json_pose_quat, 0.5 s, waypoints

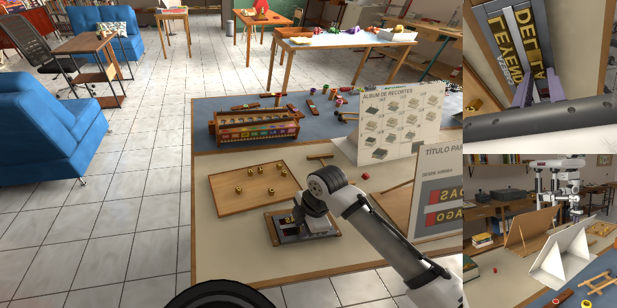R 495 -261 38, 1 0 -100, -100 -1 -1, 24. Base. Head -8 43. Camera 252 -12 606, 72 -10 -69, -14 -99 0
{"arm": {"position": [0.495, -0.261, 0.038], "rotation": [0.003, -0.712, 0.702, -0.006], "gripper": 0.024}, "base": [0.000, 0.000, 0.000], "head": [-0.141, 0.755]}

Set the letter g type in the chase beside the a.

{"arm": {"position": [0.502, -0.254, 0.068], "rotation": [0.003, -0.721, 0.693, -0.005]}}
